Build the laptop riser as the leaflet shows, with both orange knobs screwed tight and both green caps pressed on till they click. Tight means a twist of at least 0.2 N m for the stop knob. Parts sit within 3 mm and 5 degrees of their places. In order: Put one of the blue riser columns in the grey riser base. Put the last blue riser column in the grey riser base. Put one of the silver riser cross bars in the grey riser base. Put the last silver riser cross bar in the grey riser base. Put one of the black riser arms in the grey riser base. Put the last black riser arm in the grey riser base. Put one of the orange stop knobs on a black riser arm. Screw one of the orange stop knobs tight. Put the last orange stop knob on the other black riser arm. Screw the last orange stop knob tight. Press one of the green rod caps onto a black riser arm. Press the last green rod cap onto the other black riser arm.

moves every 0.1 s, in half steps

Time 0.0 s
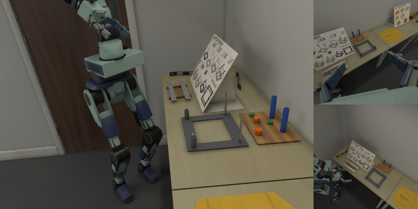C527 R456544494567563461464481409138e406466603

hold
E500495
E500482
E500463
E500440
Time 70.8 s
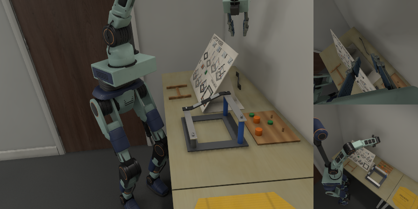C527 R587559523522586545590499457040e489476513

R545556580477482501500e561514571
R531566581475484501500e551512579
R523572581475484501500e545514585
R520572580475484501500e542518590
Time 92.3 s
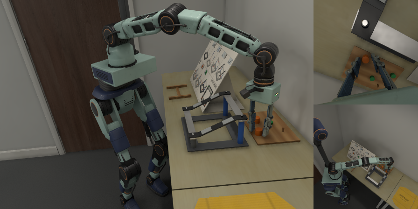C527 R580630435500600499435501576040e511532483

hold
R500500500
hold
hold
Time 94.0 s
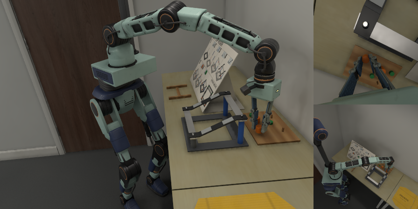C527 R580625435500600499435501576024e511529483

R494432502501500502500
R487426500
R479420498
R461416495
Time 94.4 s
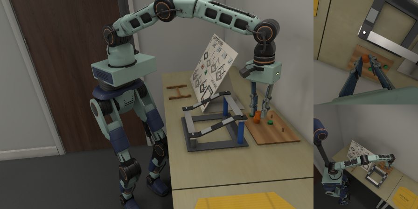C527 R578610435500600499435501576024e508518485

R444422494
R424446492
R407472489
R398490487
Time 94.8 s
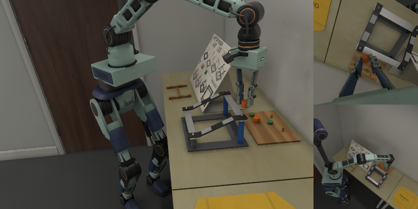C527 R562598433500600498435501576024e495501485

R396496488502500501500
R397498490
R398500489
R398508489
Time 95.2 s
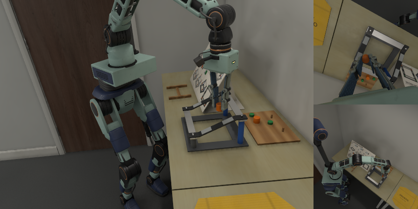C527 R540597431500600499435501576024e481490485

R405520489
R426540491
R450554494
R474554497
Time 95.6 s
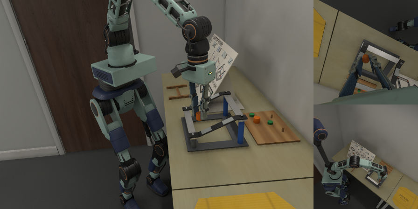C527 R523605429500600500435500576024e474487484

R489542499
R498524499500500500500
hold
R500500500
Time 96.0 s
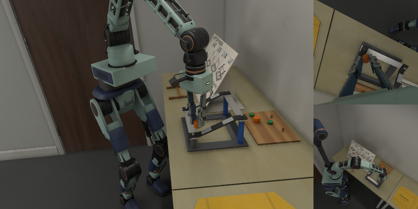C527 R522611429500600500434500576024e474490482

hold
R498500499
R489502491
R480506483498500499500
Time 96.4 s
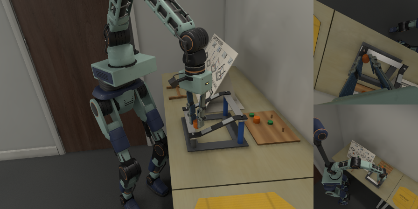C527 R521611428500600500434500576024e474490482

R478508482
R481510485498500499500
R489510491
R497512497
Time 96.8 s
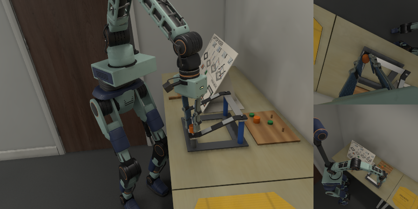C527 R517613425501600498434502576024e472490480

R500512500
R502510499
R500506500
R500502500
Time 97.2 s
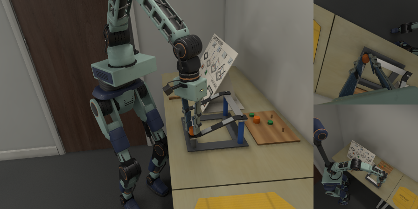C527 R517615425501600499435501576024e472491479

hold
hold
R500500500499546498500
R500500500499590498500
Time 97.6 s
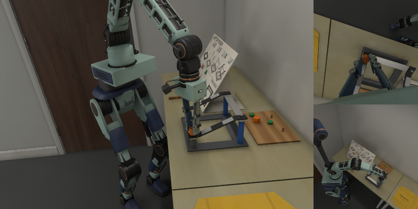C527 R517615425501600499454502589024e473491480

R500500500499608498500
R500500500499608498500
R500500500499608498500
R502500501500608500500
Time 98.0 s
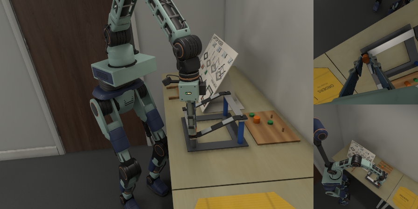C527 R517615425501600498532502595024e480490484

R502498501502610499500
R502498501501608498500
R502498501501608498500
R502498499501610498500
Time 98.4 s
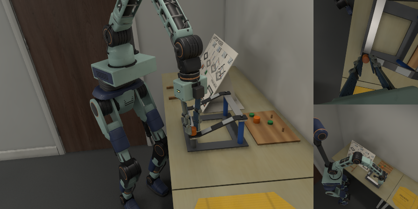C527 R517615425500600498586501551024e487490489

R502498499501610498500
R504498499501610496500
R504498499501610496500
R504498499499610496500
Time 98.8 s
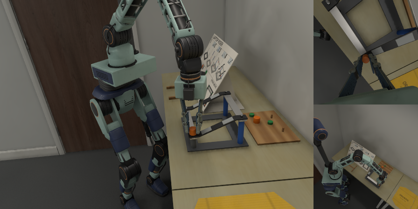C527 R517615425499600499592500462024e494492492

R504498499499608496500
R504498499499608496500
R504498499499608496500
R503498497499608496500
